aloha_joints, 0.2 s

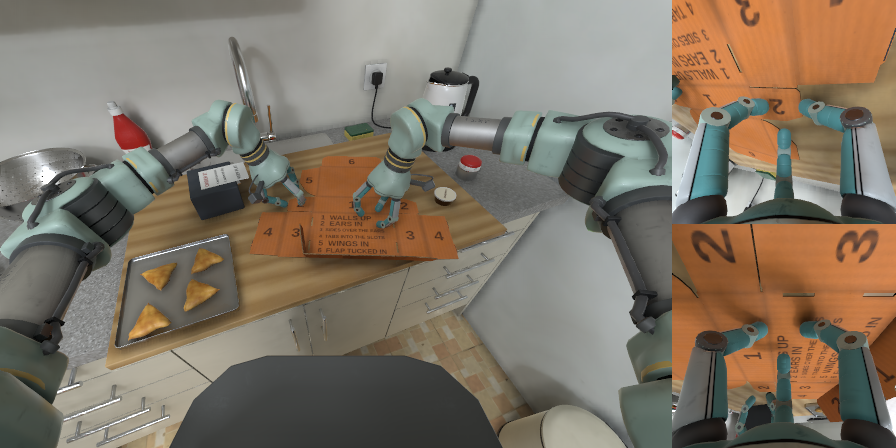R joints 94 25 -104 78 -99 81 59, 579 -93 52, 1 22 -98, -85 52 11, 43, tips 0 -30 146, 26 14 146, -26 15 147. L joints 78 27 -73 70 -118 90 121, 635 112 56, 13 -39 -91, -29 87 -41, 39, tips 0 28 145, 24 -14 145, -24 -13 145. Torso joints 402. Base. Head 0 47. Camera 103 1 526, 68 0 -73, 0 -100 0
[1.353, 0.478, -1.282, 1.220, -2.063, 1.570, 2.114, 0.28, 0.000, 0.028, 0.145, 0.024, -0.014, 0.145, -0.024, -0.013, 0.145, 1.648, 0.432, -1.822, 1.365, -1.724, 1.410, 1.026, 0.31, 0.000, -0.030, 0.146, 0.026, 0.014, 0.146, -0.026, 0.015, 0.147, 0.402, 0.000, 0.000, 0.000, 0.000, 0.819]

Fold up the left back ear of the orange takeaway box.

[1.349, 0.461, -1.277, 1.210, -2.062, 1.564, 2.121, 0.03, 0.000, 0.014, 0.141, 0.007, -0.004, 0.138, -0.006, -0.003, 0.138, 1.627, 0.433, -1.822, 1.357, -1.722, 1.395, 1.023, 0.38, 0.000, -0.038, 0.148, 0.032, 0.018, 0.149, -0.026, 0.015, 0.147, 0.401, 0.000, 0.000, 0.000, -0.003, 0.818]
